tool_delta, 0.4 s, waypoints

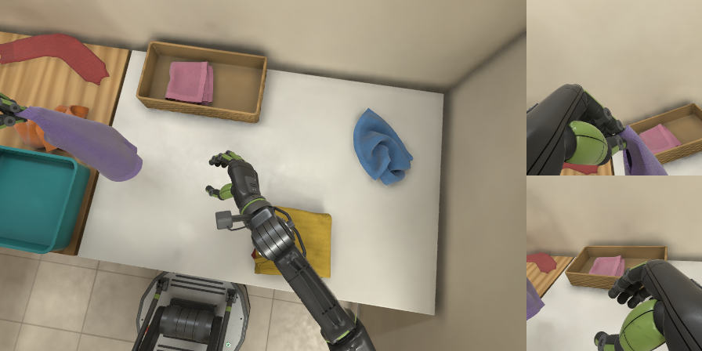R -117 652 125, -72 67 17, 17 -7 98, 46, tips 15 16 124, 21 77 125, 4 77 125, -12 78 121, -27 80 109. L -406 446 190, 41 87 28, -7 34 -94, 0, tips 16 -41 125, 22 -52 126, 4 -47 125, -13 -46 122, -27 -49 109. Base. Camera 897, 0 98 19, 100 0 0

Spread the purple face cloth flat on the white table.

R502494500495502506501t500500500i500500500m500501500r500500500l500500500 L507498504502499490500t507453468i494531482m501513493r500500500l500500500 B500500500
